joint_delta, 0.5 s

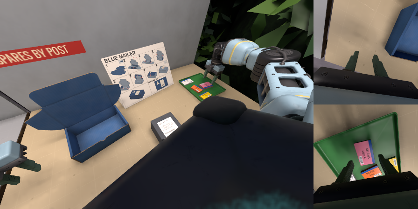R joints 115 77 -108 47 -79 79 -104, 401 -750 68, 1 0 -100, -96 29 -1, 70. L joints 127 47 -107 113 -82 81 -116, 450 218 132, -1 1 -100, 0 -100 -1, 40. Torso joints 446. Base. Head -40 48. Camera 151 -51 508, 51 -43 -74, -64 -77 0

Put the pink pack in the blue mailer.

R461485499474527471484500 B500500500 E500500
